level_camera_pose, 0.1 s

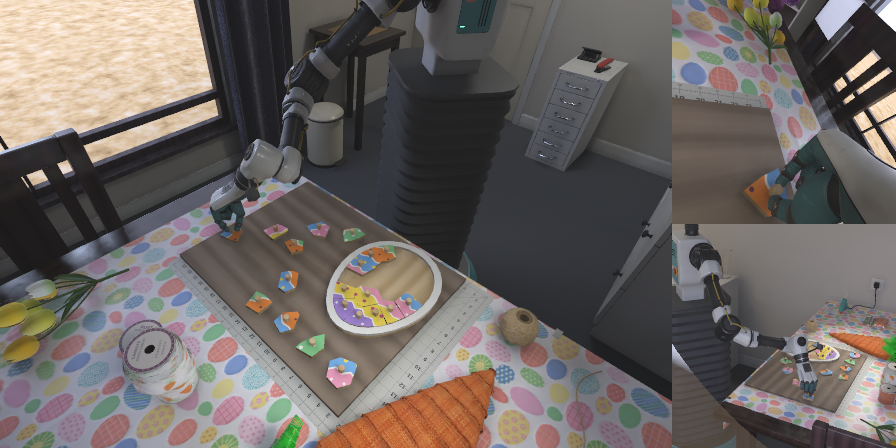R -271 682 735, 0 100 0, -100 0 -9, 2, tips 15 34 124, 16 58 126, 6 44 73, -10 40 65, -21 39 59. Base. Camera 723, 0 67 74, 100 0 0
R432670434500600500400500491002t500500500i500500500m500500500r500500500l500500500 B500500500

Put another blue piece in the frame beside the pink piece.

R432669434500600500400500491000t500503500i500498499m500500497r500500497l500501498
